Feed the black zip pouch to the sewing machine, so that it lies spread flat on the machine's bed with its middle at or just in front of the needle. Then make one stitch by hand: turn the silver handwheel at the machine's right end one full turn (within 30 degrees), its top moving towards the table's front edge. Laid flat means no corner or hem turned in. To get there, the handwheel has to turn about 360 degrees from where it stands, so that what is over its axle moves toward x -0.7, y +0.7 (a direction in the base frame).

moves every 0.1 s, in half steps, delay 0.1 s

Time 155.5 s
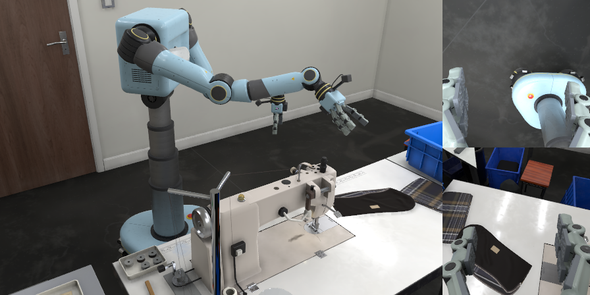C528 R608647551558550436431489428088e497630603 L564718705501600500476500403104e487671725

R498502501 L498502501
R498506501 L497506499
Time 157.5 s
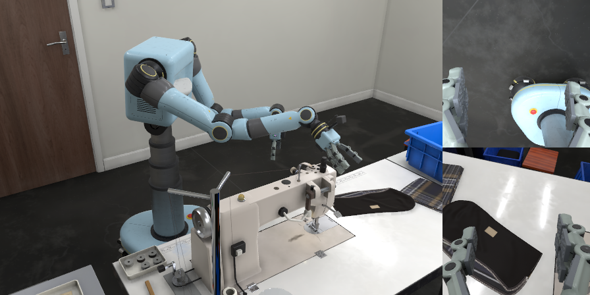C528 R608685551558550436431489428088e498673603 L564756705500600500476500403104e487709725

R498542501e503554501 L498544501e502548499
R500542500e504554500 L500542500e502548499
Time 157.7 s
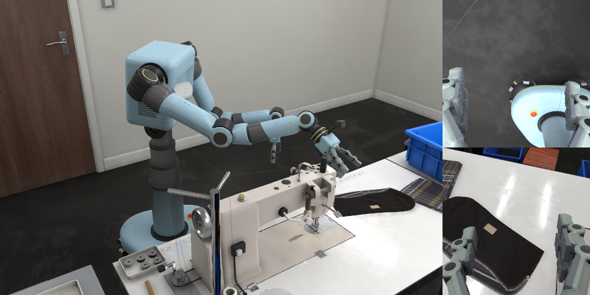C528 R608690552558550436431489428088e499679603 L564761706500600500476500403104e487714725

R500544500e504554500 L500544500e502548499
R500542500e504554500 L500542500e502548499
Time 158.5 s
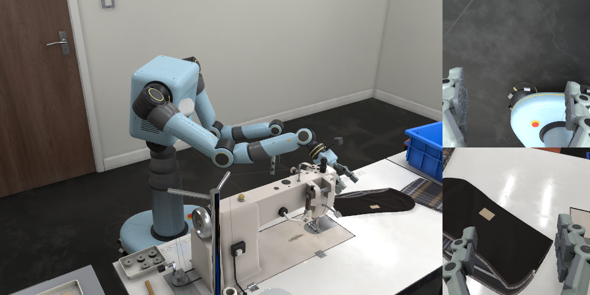C528 R608703552558550436431489428088e500699603 L564774705501600500476500403104e488732725

hold
hold
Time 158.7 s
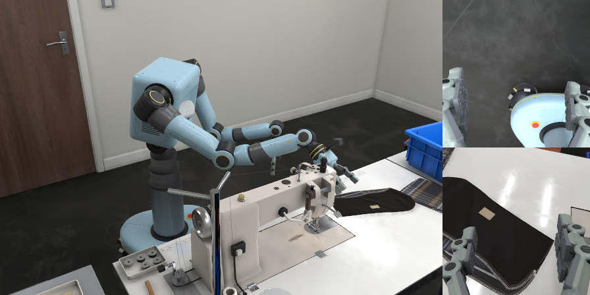C528 R608702552559550436431489428088e501698603 L564774705501600500476500403104e488732724

hold
hold
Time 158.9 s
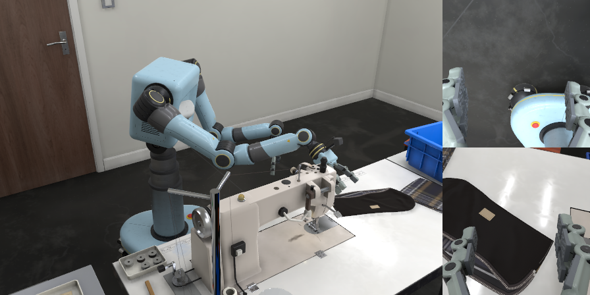C528 R608703552558550436431489428088e500698603 L564774705500600500476500403104e488732724

R501510497500504500500
R504520494500506500500
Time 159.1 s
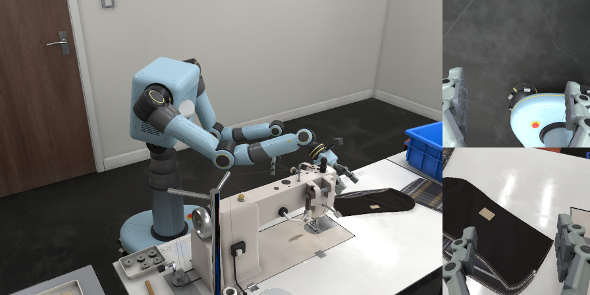C528 R608703551558550436431489428088e501698603 L564774705500600500476500403104e488732724

R510530492500510500500
R510534492498510501500
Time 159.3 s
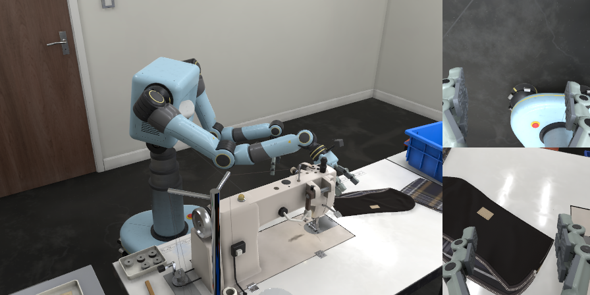C528 R609706551557550435429489430088e501697603 L564774705500600500476500403104e488732724

R509538495498510501500
R505538496500508500500
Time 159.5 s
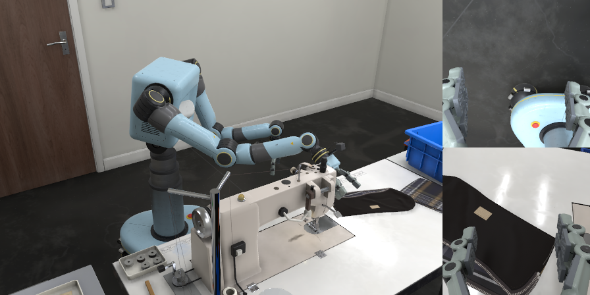C528 R610710550553550432426488434088e503695603 L564774705500600500476500403104e488732724

R503532497
R502530499
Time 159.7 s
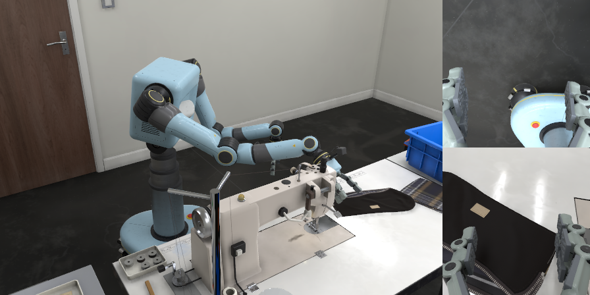C528 R611714549552550431425489435088e503694603 L564774705500600500476500403104e488732724

R500530500
R498530501
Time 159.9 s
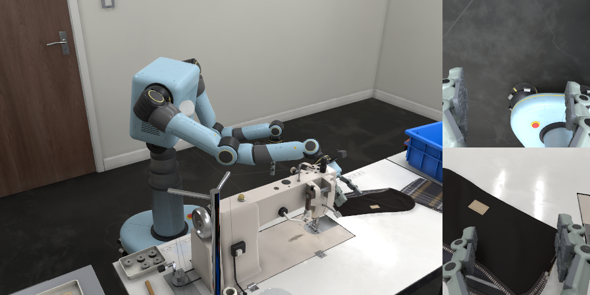C528 R611717549552550431425488435088e503694603 L564774705500600500476500403104e488732724

R497530499
R497528499
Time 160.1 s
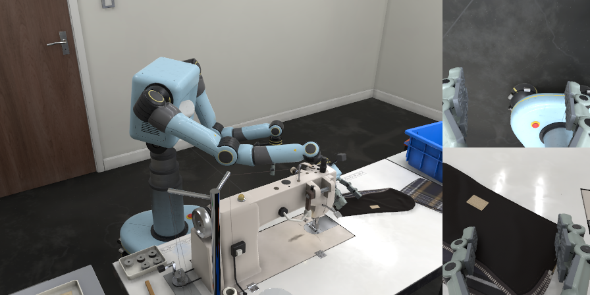C528 R611719549552550431425489435088e503695603 L564774705500600500476500403104e488732724

R498526501
hold
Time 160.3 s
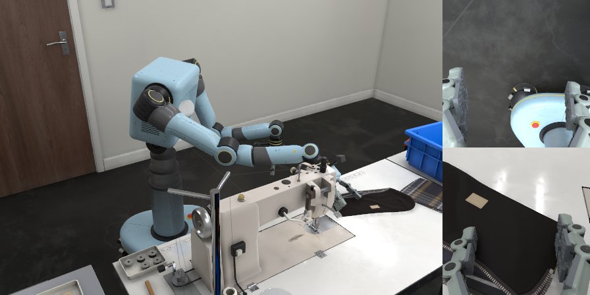C528 R611719550553549430425489435088e503695603 L564774706501600500476500403104e488732724

hold
hold
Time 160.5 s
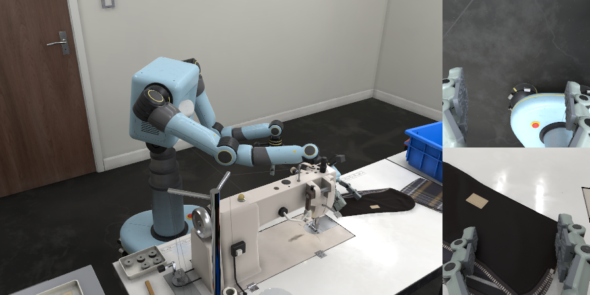C528 R611719550553548430424489435088e503695603 L564774706501600500476500403104e488732724

R476522498501492504500
R452518496502484506500
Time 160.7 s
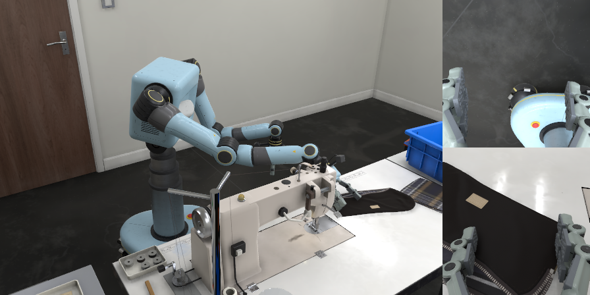C528 R611719550553548430425489435088e501697603 L564774706501600500476500403104e488732724

R426516495502478506500
R416516497501474504500
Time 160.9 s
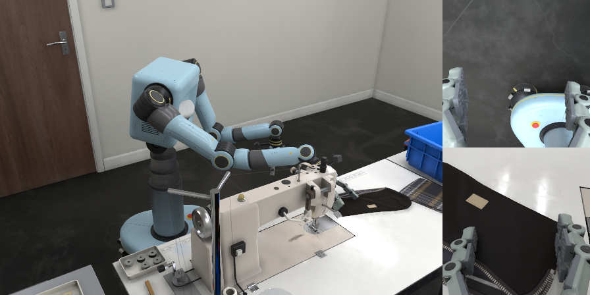C528 R603719549559549435431489429088e494707602 L564774706500600500476500403104e488732725

R407516496500474504500
R404516493500474504500
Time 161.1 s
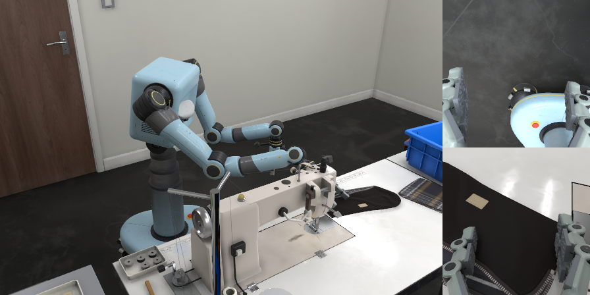C528 R594719549564548441437489423088e484716601 L564774706500600500476500403104e488732725

R405516484500478504500
R405516473500482504500
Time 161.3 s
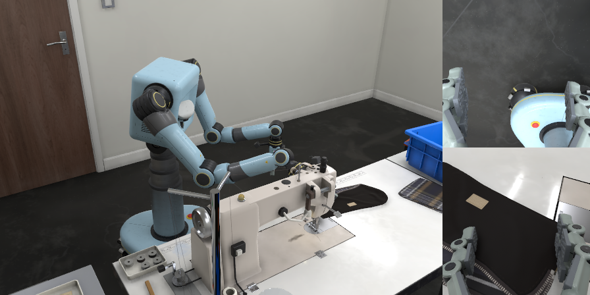C528 R585719548569548446444489418088e475722596 L564774706500600500476500403104e488732725

R410516463500486506500
R411516456500488506500
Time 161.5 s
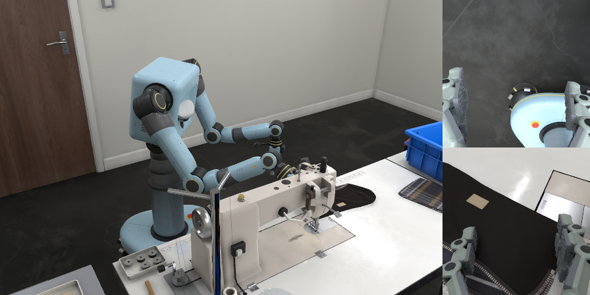C528 R578719546571548449447489416088e465725590 L564774706500600500476500403104e488732725

R413516449500488506500
R414516446500488506500
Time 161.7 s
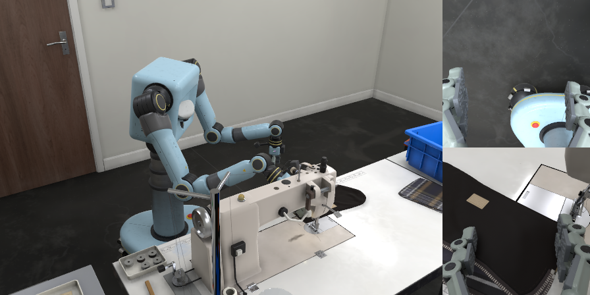C528 R568719540574548452451489413088e455726581 L564774706500600500476500403104e488732725

R418516445500490506500
R425516447
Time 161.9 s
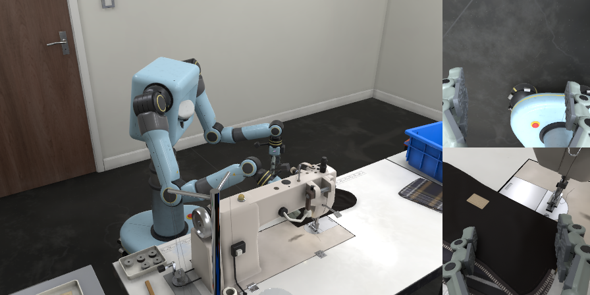C528 R562719536575548455454489412088e445723570 L564774706500600500476500403104e488732725

R436516447500496504500
R452516445
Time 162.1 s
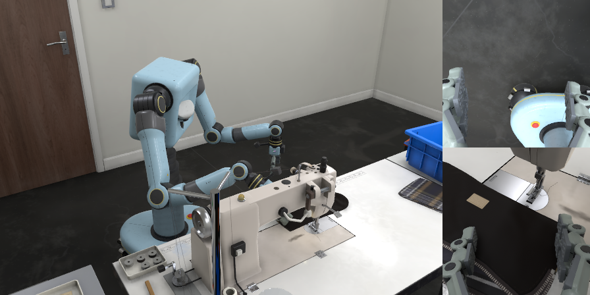C528 R555719532576548456455489411088e436719562 L564774706500600500476500403104e488732725

R473516439
R494514438500500506500
